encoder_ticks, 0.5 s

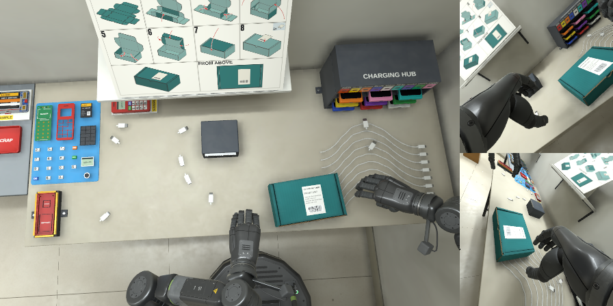R joints 46 73 -47 104 109 -54 -42, 442 -296 987, 10 16 -98, 51 84 19, 53, tips 14 12 124, 22 81 126, 4 80 126, -13 80 122, -28 82 109. L joints 40 22 -55 140 6 -109 55, 371 50 1007, 26 -4 -97, -95 15 -26, 62, tips 15 -8 125, 21 -85 126, 4 -85 126, -13 -86 121, -28 -88 109. Torso joints 336. Base. Camera 373 105 1984, 22 -1 -98, -5 -100 0
2574,2882,1514,3227,3285,1437,1565,53,14,12,124,22,81,126,4,80,126,-13,80,122,-28,82,109,2506,2299,1422,3644,2117,805,2672,62,15,-8,125,21,-85,126,4,-85,126,-13,-86,121,-28,-88,109,336,0,0,2048

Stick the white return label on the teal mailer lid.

2569,2935,1544,3173,3322,1422,1559,52,15,13,125,21,80,125,4,81,126,-13,81,121,-28,83,109,2499,2334,1461,3665,2152,814,2659,62,15,-8,125,21,-86,126,4,-85,126,-12,-86,121,-27,-88,109,336,0,0,2048
